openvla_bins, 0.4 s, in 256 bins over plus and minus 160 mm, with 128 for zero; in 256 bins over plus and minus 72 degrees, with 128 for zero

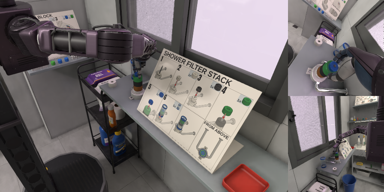R -29 -108 938, 1 82 57, -29 -55 79, 40, tips 13 12 105, 20 65 105, 5 66 105, -9 34 50, -18 34 45. Base. Camera 587, -1 -81 -58

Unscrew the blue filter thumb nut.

127 128 128 128 174 160 129 128 128 128 128 128 128 128 128 128 128 128 132 128 129 128 128 128 128
